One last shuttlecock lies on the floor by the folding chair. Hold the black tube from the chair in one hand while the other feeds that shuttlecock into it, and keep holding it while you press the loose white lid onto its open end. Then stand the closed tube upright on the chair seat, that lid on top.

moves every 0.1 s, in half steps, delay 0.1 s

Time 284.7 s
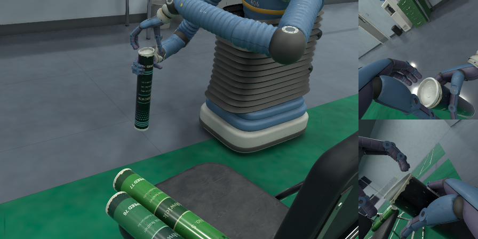C530 R481640615535494407407504465062t510505645i523584641m507581642r491585637e520660787 L478620617495600506597507478090t515512644i523406642m506406642r490405637e588577519

L497494505500476497500e479502510
L497498505499478498500
L498502504499478498500
L498506504499482498500
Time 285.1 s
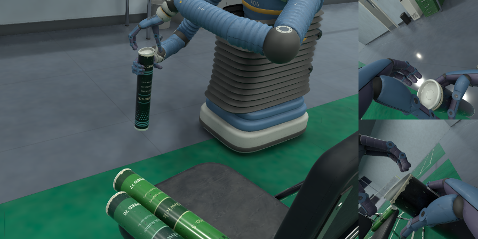C530 R481640615535494407407504465062t510505645i523584641m507581642r491585637e520660787 L477620618496600506600505495090t515512644i523406642m506406642r490405637e584577521

L500508503500486500500
L500508500500490500500
L500506500
hold
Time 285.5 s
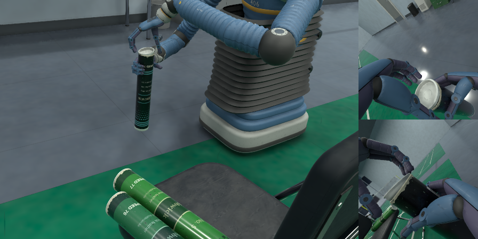C530 R481640615535494407407504465062t510505645i523584641m507581642r491585637e520660787 L476623618496600506600504506090t515512644i523406642m506406642r490405637e582580522

L503498500
hold
hold
hold
L500498500500496500500t500496498i500503500m500504500r500504500
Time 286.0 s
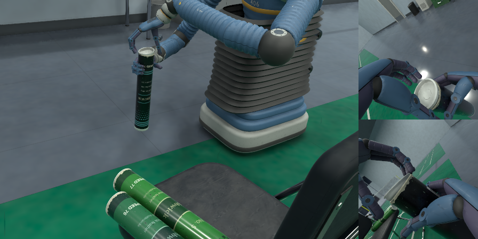C530 R481640615535494407407504465062t510505645i523584641m507581642r491585637e520660787 L476623618496600505600504507090t515512644i523406642m506406642r490405637e582580522

L500498500500492500500t500492498i500506500m500507500r500507500
L501498502502488499500t500489499i500509500m500505500r500505500
L500496503502488499500i500505500m500505500r500505500
L500498503500490500500t501500500i500504500m500505500r500505500
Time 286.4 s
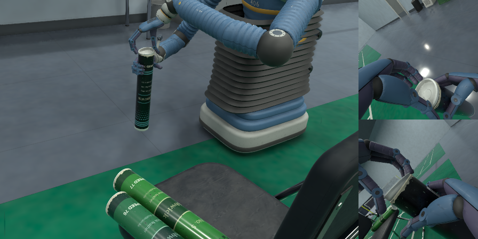C530 R481640615535494407407504465062t511505645i523584641m507581642r491585637e520660787 L476623618496600506599503513075t515503642i523414642m506412642r490411637e581581523

L501498502t500498501i500502500m500501500r500506500
L503498500500498500500t501495502i499503500
Lm500499500
Lt501494501i499504499m500502499r500502500
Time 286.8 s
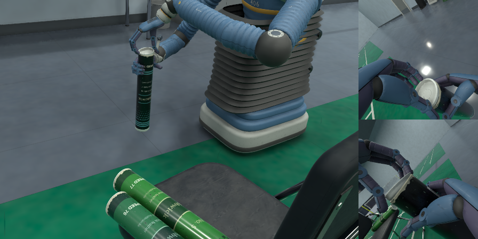C530 R481640615535494407407504464062t511505645i523584641m507581642r491585637e520660787 L476623618496600506599503517072t515502643i523415643m506414642r490417637e581582524

L500498500t500495501m500502500
hold
Li500504500
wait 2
Lt500501500i499494500m500494501r500494501
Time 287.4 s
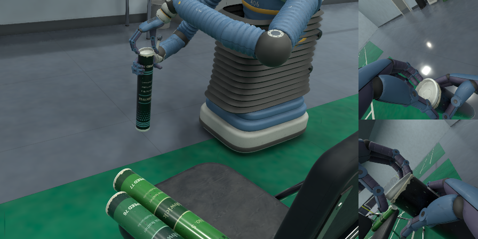C530 R481641615535493407407504464062t511505645i522584641m507581642r491585637e520660787 L476623618496600506599503517070t514501643i523416642m506415642r490419637e580581524

Lt500501500i498494500
Lt500499500i498494500m500494500r500494500
Lt500498500i500494500m500496499r500494500
Li501496500m500496499r500494500
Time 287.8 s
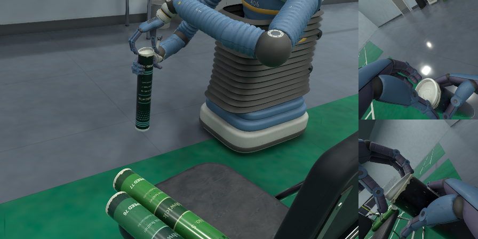C530 R481640615535493407407504464062t511505645i523584641m507581642r491585637e520660787 L476623618496600506599503517079t514503643i521409642m506409643r490412638e580582524

Lm500498500r500494500
Li501500500r500494500
Lr500494500
Lr500494500
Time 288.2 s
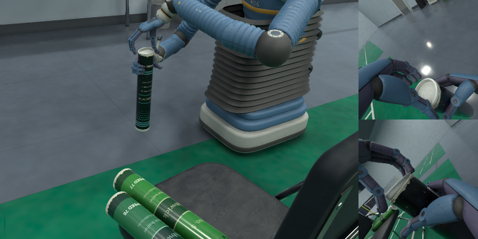C530 R481640615535493407407504464062t511505645i523584641m507581642r491585637e520660787 L476623618496600506599503517081t514502642i522406642m506406642r490404638e580582524

Lr500495499
hold
Lr500498500
hold
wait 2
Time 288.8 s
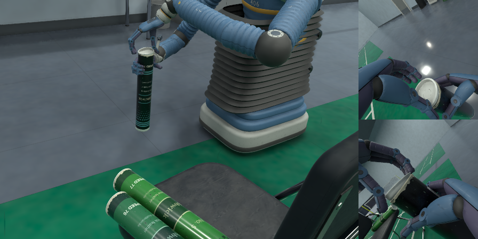C530 R481640615535493407407504464062t511505645i523584641m507581642r491585637e520660787 L476623618496600506599503517081t514502642i523406642m506406642r489397638e580582524

L500500500498500501500
Rt500510501 L500502500500500503500
L501504502500500503500e502502499
L501502502500500503500
L500500500500500503500
